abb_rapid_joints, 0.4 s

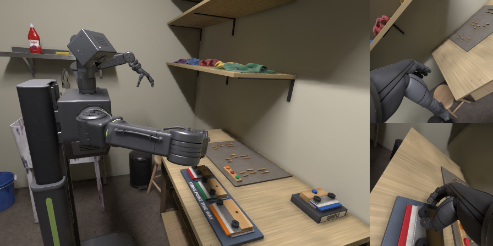R joints 92 47 -108 106 87 -37 -1, 506 -99 69, 0 0 -100, 50 87 0, 36, tips 13 15 104, 20 63 105, 5 64 106, -8 34 55, -18 33 50. L joints 39 119 -16 109 114 -69 10, 378 449 372, 0 0 -100, -100 0 0, 81, tips 13 10 103, 18 -89 104, 3 -90 105, -11 -90 102, -24 -88 86. Torso joints 671. Base. Camera 95 -868 559, 39 87 -31, 92 -39 6
T_ROB_R: MoveAbsJ [91.6,47.0,-107.6,106.1,87.2,-36.7,-1.4], vmax, fine, tool0;
T_ROB_R: g_MoveTo 35.5;
T_ROB_R: Set_thumb [12.5,15.3,104.3];
T_ROB_R: Set_index [20.2,63.2,105.1];
T_ROB_R: Set_middle [5.5,63.6,105.8];
T_ROB_R: Set_ring [-8.1,34.0,55.1];
T_ROB_R: Set_little [-17.9,32.8,50.2];
T_ROB_L: MoveAbsJ [39.3,118.8,-16.5,109.4,114.4,-69.1,10.0], vmax, fine, tool0;
T_ROB_L: g_MoveTo 80.6;
T_ROB_L: Set_thumb [12.6,10.4,103.3];
T_ROB_L: Set_index [17.7,-89.1,104.2];
T_ROB_L: Set_middle [3.4,-89.6,105.2];
T_ROB_L: Set_ring [-10.5,-90.1,102.1];
T_ROB_L: Set_little [-23.6,-87.9,85.7];
Set_torso [670.8];
Set_base [0.0,0.0,0.0];

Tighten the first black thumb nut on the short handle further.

T_ROB_R: MoveAbsJ [90.4,46.7,-108.0,105.6,86.0,-35.7,-1.1], vmax, fine, tool0;
T_ROB_R: g_MoveTo 35.6;
T_ROB_R: Set_thumb [12.7,15.0,104.3];
T_ROB_R: Set_index [20.3,63.2,105.1];
T_ROB_R: Set_middle [5.4,63.6,105.8];
T_ROB_R: Set_ring [-8.2,34.0,54.3];
T_ROB_R: Set_little [-17.7,32.9,50.4];
